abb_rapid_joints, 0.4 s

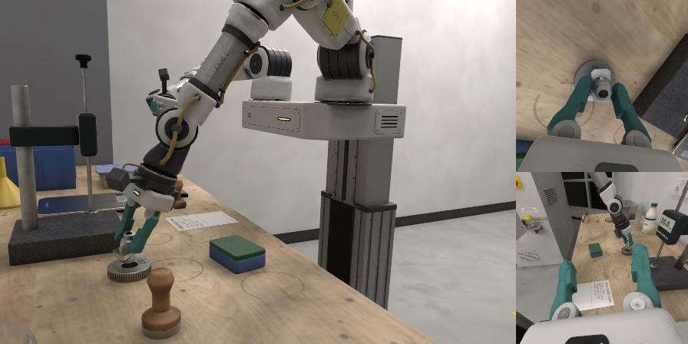R joints 80 88 67 122 5 44 52, 389 -71 254, 7 99 -7, 97 -5 22, 72. L joints 35 62 24 94 -46 10 -139, 547 284 62, 39 -6 -92, 36 -91 22, 23. Torso joints 837. Camera 640 931 289, -43 -88 -18, -90 44 2
T_ROB_R: MoveAbsJ [80.1,88.1,67.3,122.1,4.7,44.2,52.0], vmax, fine, tool0;
T_ROB_R: g_MoveTo 72.0;
T_ROB_L: MoveAbsJ [35.4,61.9,23.9,93.6,-46.3,9.9,-138.7], vmax, fine, tool0;
T_ROB_L: g_MoveTo 23.3;
Set_torso [837.3];

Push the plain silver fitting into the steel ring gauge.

T_ROB_L: MoveAbsJ [35.1,62.4,22.9,93.9,-46.6,8.7,-138.4], vmax, fine, tool0;
T_ROB_L: g_MoveTo 0.0;
